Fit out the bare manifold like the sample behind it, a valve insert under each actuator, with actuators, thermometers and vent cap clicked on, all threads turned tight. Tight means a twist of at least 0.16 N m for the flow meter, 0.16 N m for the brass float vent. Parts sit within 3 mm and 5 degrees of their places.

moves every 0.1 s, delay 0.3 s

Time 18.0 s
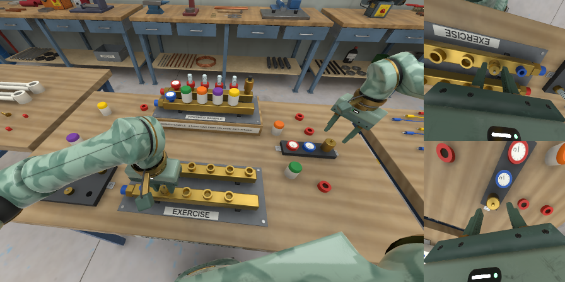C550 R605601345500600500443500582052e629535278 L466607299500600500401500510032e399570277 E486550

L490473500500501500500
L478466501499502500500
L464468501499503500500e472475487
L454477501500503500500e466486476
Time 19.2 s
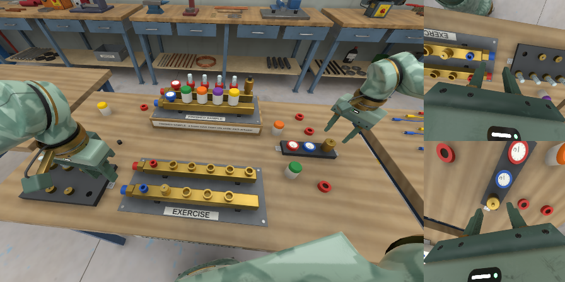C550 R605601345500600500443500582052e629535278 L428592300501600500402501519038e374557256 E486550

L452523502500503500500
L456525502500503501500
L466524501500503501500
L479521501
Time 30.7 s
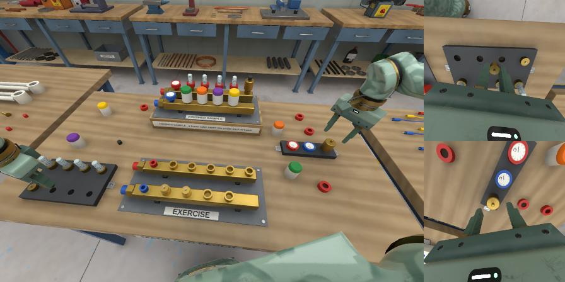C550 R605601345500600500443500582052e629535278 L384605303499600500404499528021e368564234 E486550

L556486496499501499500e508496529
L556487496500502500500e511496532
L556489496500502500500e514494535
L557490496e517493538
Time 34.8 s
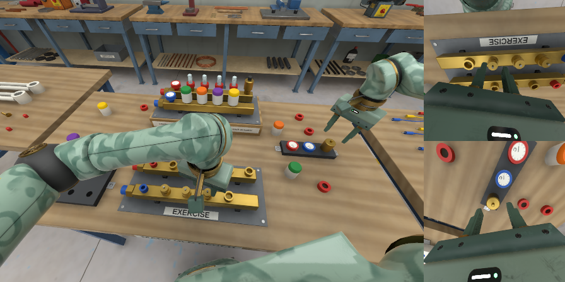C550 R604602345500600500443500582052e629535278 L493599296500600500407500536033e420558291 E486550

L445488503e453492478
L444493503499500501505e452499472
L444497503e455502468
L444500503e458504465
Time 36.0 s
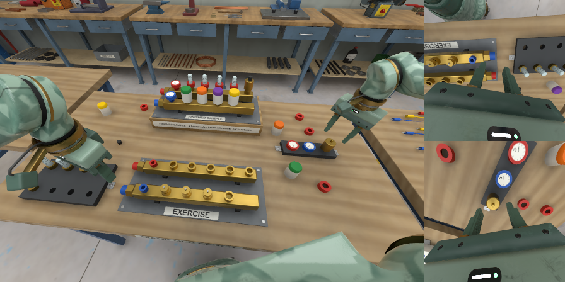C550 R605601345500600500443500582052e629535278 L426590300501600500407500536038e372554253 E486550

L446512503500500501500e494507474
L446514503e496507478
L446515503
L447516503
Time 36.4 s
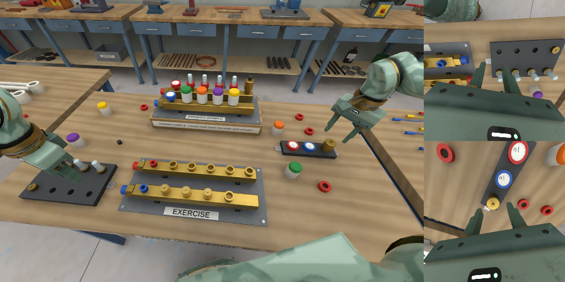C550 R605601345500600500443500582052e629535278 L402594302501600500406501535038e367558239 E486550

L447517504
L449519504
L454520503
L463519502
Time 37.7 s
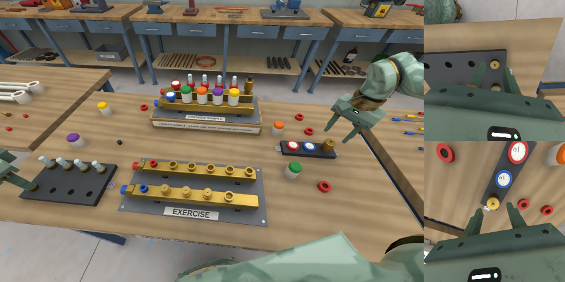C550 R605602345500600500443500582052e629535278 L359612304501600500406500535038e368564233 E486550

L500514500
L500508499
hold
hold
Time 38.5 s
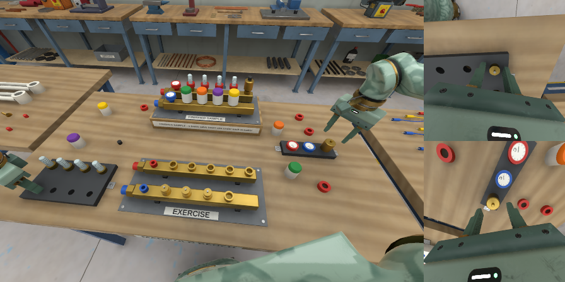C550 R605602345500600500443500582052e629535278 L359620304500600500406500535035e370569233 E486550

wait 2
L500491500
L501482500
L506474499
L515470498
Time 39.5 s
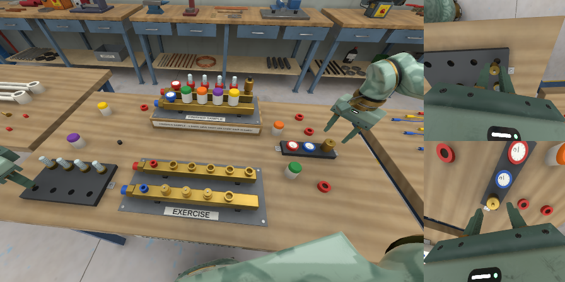C550 R605602345500600500443500582052e629535278 L363608304499600500406499535021e367562233 E486550

L553485496
L554487496
L555489496e505499520
L555491496e507500524
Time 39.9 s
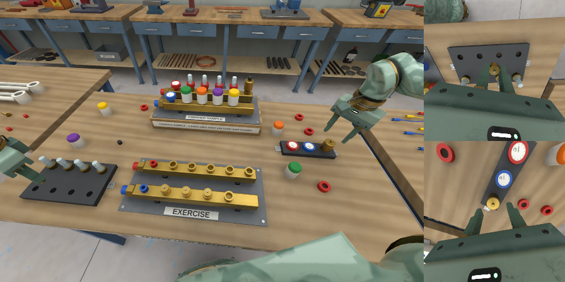C550 R605602345500600500443500582052e629535278 L383599303499600500406499535021e366558235 E486550

L555492496e509499527
L554493496e511497530
L555494496e513497533
L555495496e517497536
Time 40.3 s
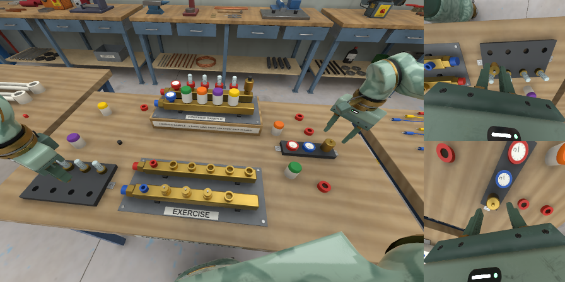C550 R605602345500600500443500582052e629535278 L406594302499600500406499535021e369557245 E486550

L555495496e521496537
L555496496e525495538
L555497496e528495539
L554498496501500500500e532496538
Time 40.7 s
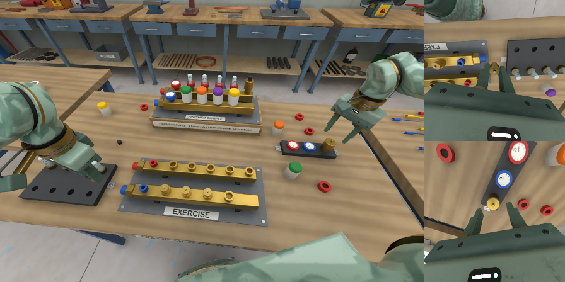C550 R605601345500600500443500582052e629535278 L429592300499600500406499535021e376555260 E486550

L554499496e536496536
L555499496e541496535
L555501496e543498532
L555502496e545499528
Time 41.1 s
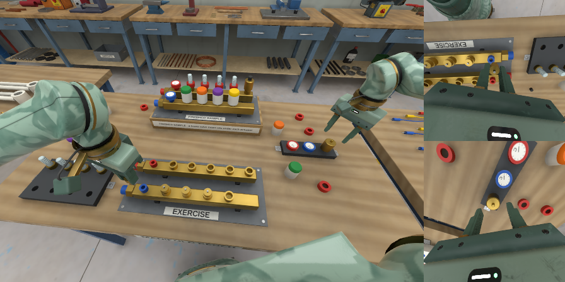C550 R605602345500600500443500582052e629535278 L450591299499600500406499535021e386554272 E486550

L554502497e547500524
L554503496e549501520
L555505496e550503516
L554507497e551504512
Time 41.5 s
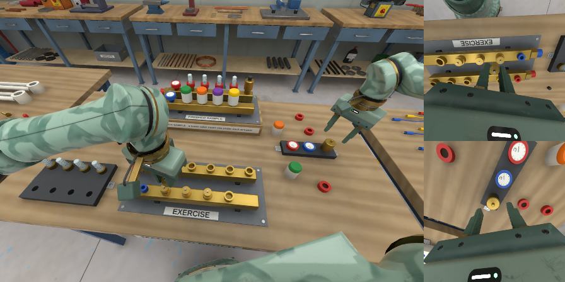C550 R605602345500600500443500582052e629535278 L476592297499600500406499535021e409552289 E486550

L550510497e547508507
L544512497e542513502
L532514498e529515498
L519514499501500499500
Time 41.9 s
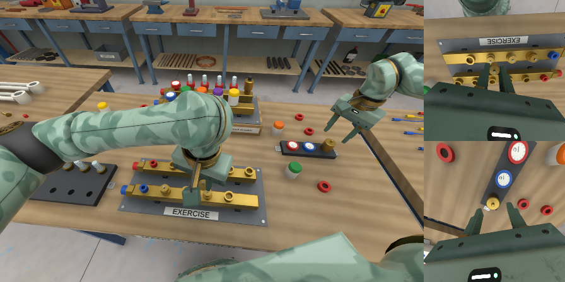C550 R605602345500600500443500582052e629535278 L499594295499600499406499535021e431553294 E486550

L508509500
L502503500
hold
hold
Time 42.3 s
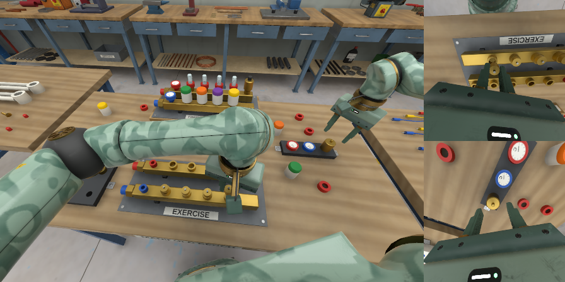C550 R605602345500600500443500582052e629535278 L511600295499600500406499535021e440558294 E486550

L500501499500500499500
L500504498
L499508498
L499511499
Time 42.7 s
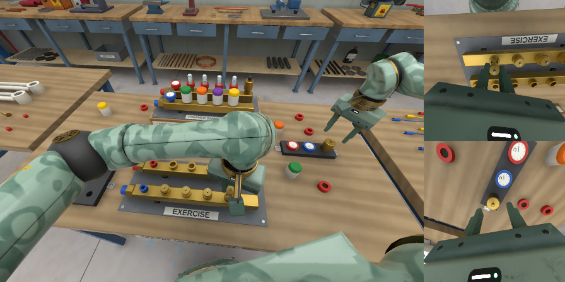C550 R605602345500600500443500582052e629535278 L511600295500600500406500535021e440558293 E486550

L500513500
L500512500
L500508499
hold
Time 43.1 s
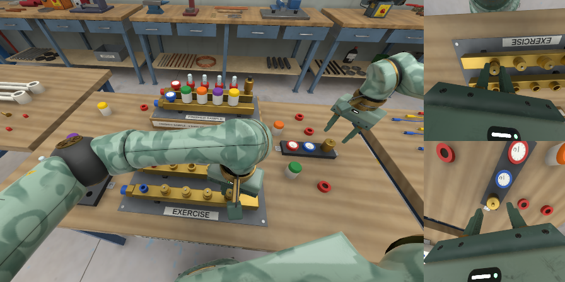C550 R605602345500600500443500582052e629535278 L511605294500600500406500535021e439562292 E486550

hold
L500501499500500500511
hold
hold
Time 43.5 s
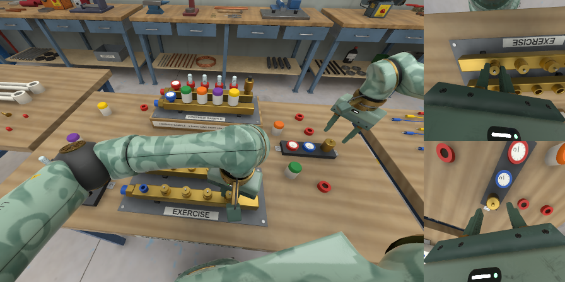C550 R605602345500600500443500582052e629535278 L511607294500600500406500535021e439563292 E486550

hold
L499493500e500498501
L497483500500498500500e498489504
L489474502500496500500
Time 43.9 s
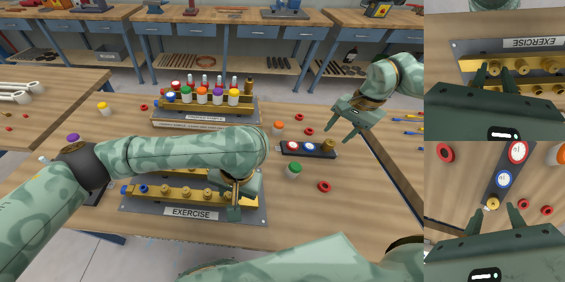C550 R605602345500600500443500582052e629535278 L511607294500600500406500535032e439564292 E486550

L478468505500494500500
L467469508500492500500
L458475510499491500500e460479499
L452482511499491500500e455487494
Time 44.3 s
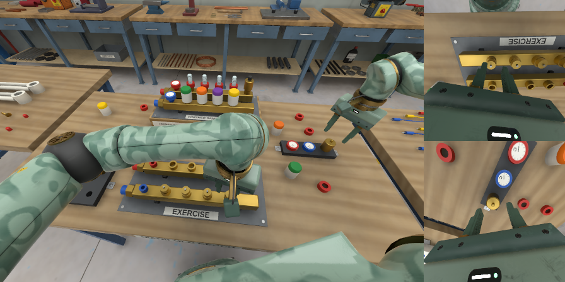C550 R604602345500600500443500582052e629535278 L506597295500600500405500530032e434555294 E486550

L449488512500491500500e452491489
L449492512500491500511e454494486
L448496512499492501500e456498482
L448499513499492501500e457501479
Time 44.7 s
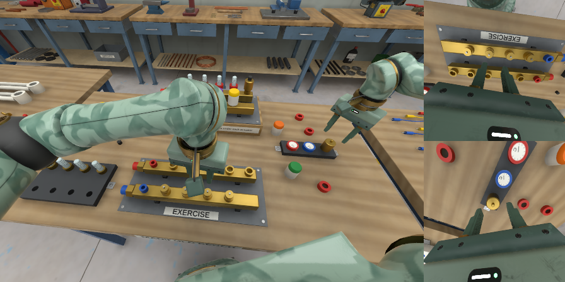C550 R605602345500600500443500582052e629535278 L487589300501600500402501517032e416548292 E486550

L448501512500491501500e460502477
L448503512500491500500e463504475
L449504512500491500500e466505474
L449506512500491501500e470506473
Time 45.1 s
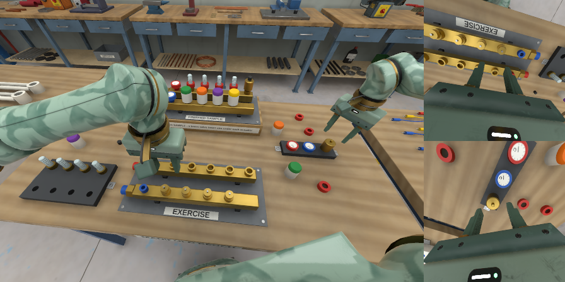C550 R605602345500600500443500582052e629535278 L468588305501600500400501507043e402548286 E486550

L450507512500492501500e474507474
L449508513500492500500e478509474
L450510512500491500500
L450511512500491501500
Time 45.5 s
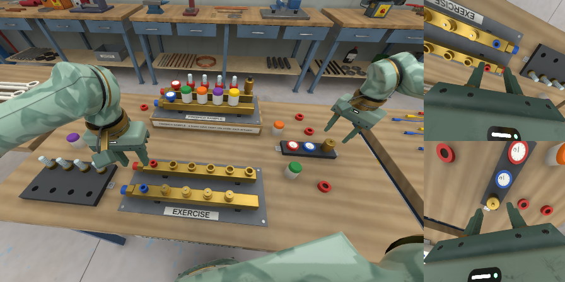C550 R605602345500600500443500582052e629535278 L443591311501600500400501492043e384551272 E486550

L451513512500492501500
L454514512500492500500
L457516511500491500500e494512485
L466517508500492501500
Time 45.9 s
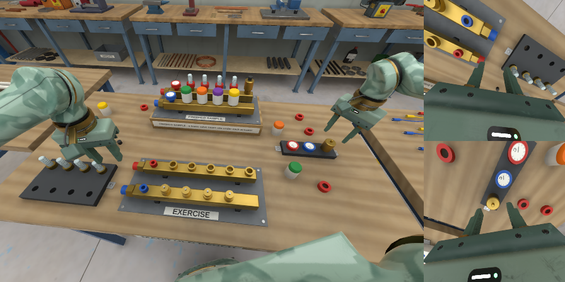C550 R605602345500600500443500582052e629535278 L422596316501600500402501480043e377555261 E486550

L478516505501494501500
L488511503501496501500
hold
L500501500500499500500
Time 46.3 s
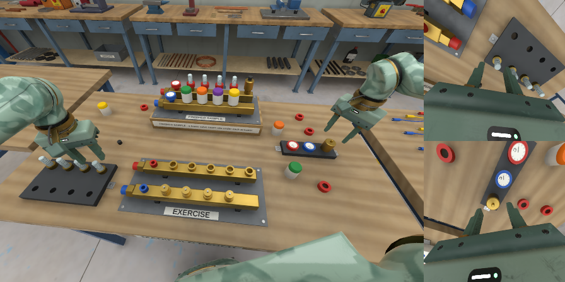C550 R605602345500600500443500582052e629535278 L407603320501600499405500469043e375559256 E486550

hold
hold
hold
hold
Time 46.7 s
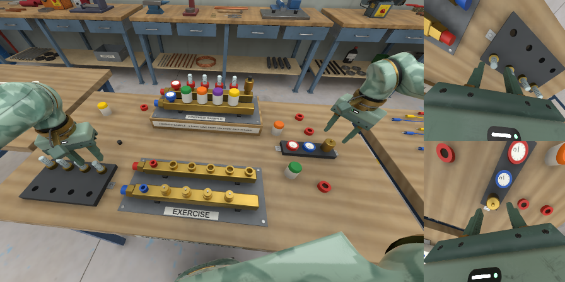C550 R605602345500600500443500582052e629535278 L406604320500600500406500467043e375560256 E486550

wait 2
L501509500
L502520500501500500500
L501528499
L500529499
L500524500
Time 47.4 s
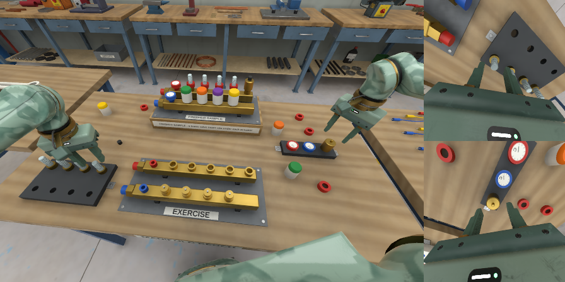C550 R605602345500600500443500582052e629535278 L406608320500600500406500467043e376562255 E486550

L500515500
L500507500
hold
hold
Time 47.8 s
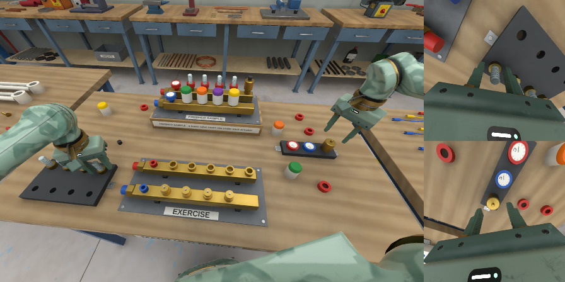C550 R605602345500600500443500582052e629535278 L406618320500600500406500467043e377568254 E486550

L500500499500500500474
hold
hold
hold
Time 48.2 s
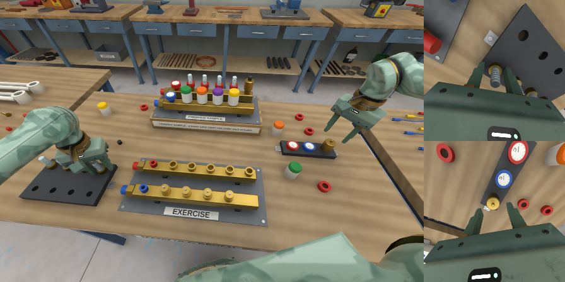C550 R605602345500600500443500582052e629535278 L406619320500600500406500467028e377568254 E486550

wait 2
L500492500
L502484500
L508476499
L516473498500499500500
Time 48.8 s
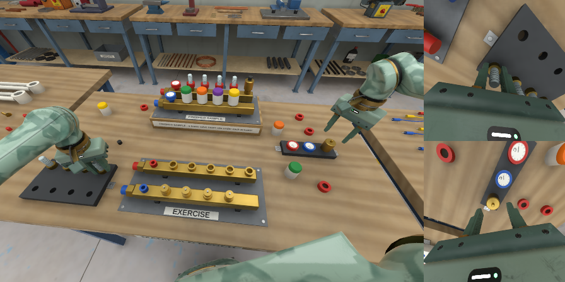C550 R605602345500600500443500582052e629535278 L406618320500600500406500467026e377567254 E486550

L529473498
L542475498500499500500e510490521
L549479497e514491525
L552483496500499500500e517490527
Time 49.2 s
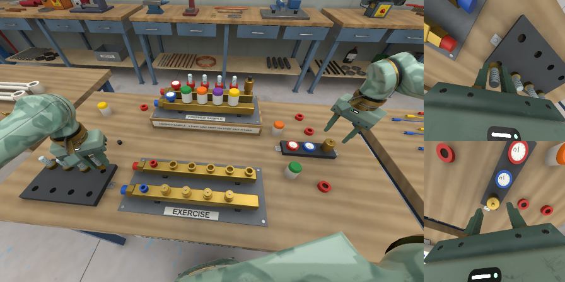C550 R605602345500600500443500582052e629535278 L413608320500600501406501466026e377562258 E486550

L552487496e520490528
L553489497500499500500e523491529
L553491497e527492529
L553492497500499499500e529492528
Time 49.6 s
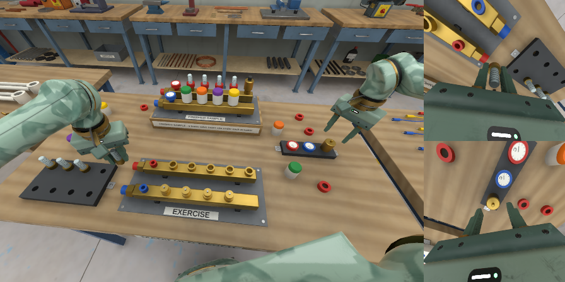C550 R605602345500600500443500582052e629535278 L435600319500600501406500465026e384558269 E486550

L553493497500498499500e532492527
L553494497e536493526
L553495497e539494524
L553496497500499500500e541495521
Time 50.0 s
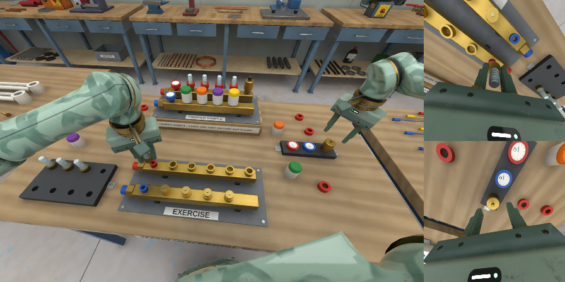C550 R605602345500600500443500582052e629535278 L458597318500600500407500463026e397554281 E486550

L553498497
L553499497501499499500
L553500497501499499500
L553501497501499499500e548501509
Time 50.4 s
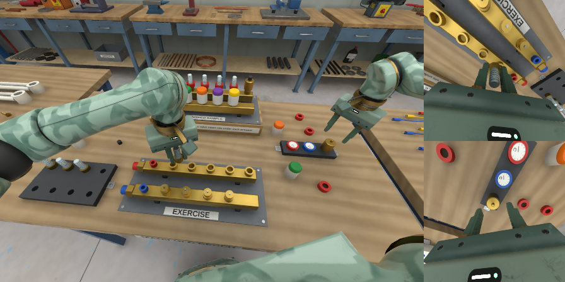C550 R605602345500600500443500582052e629535278 L480595317499600499408499461026e414551291 E486550

L550504498e546505505
L545507498501499499500e542506502
L533510498
L520510499
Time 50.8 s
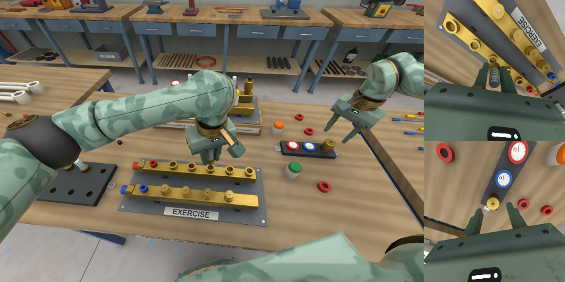C550 R605602345500600500443500582052e629535278 L503596316499600500408499460026e434551295 E486550

L508507500
hold
hold
L500499500
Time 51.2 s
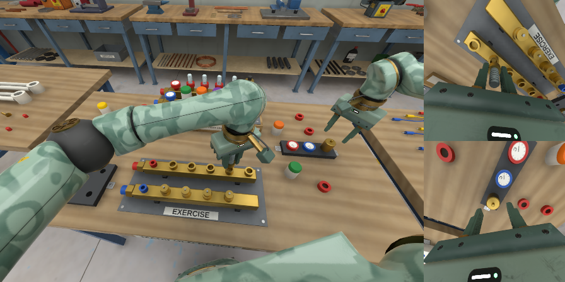C550 R605602345500600500443500582052e629535278 L513600315500600500409500459026e444553295 E486550

L500500500
L499503500
L498507500
L499509500
